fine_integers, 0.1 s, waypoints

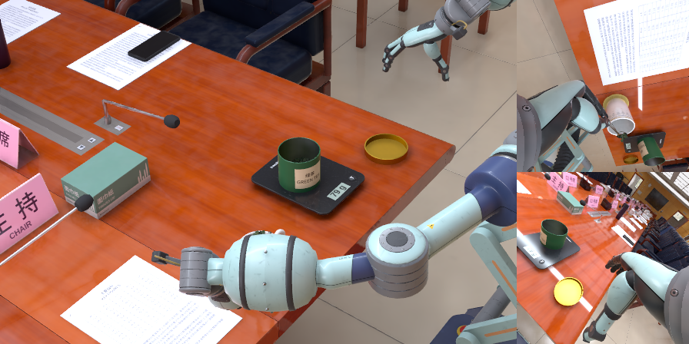R 465 -73 965, -1 -1 -100, 97 26 -1, 96, tips 15 -21 117, 21 115 119, 4 116 120, -13 115 117. L 438 604 910, 33 -91 -25, 21 -19 96, 0, tips 17 -41 123, 17 -53 125, 7 -45 63, -10 -44 56. Camera -331 1417 2041, 51 -59 -63, -78 -62 -5
46478,-7266,96526,-19128,-24867,154,9600,1528,-2139,11741,2118,11514,11864,364,11558,11973,-1297,11538,11656,43827,60382,91045,17717,4399,1502,0,1653,-4079,12344,1738,-5260,12481,653,-4539,6295,-1021,-4350,5573

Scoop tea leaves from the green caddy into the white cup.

46498,-7321,96517,-19124,-24864,149,9600,1503,-2223,11753,2112,11553,11876,368,11560,11969,-1290,11462,11719,44370,59967,92440,19473,4167,1357,26,1991,-5809,11627,1968,-3448,11648,651,-4444,6270,-1020,-4357,5575
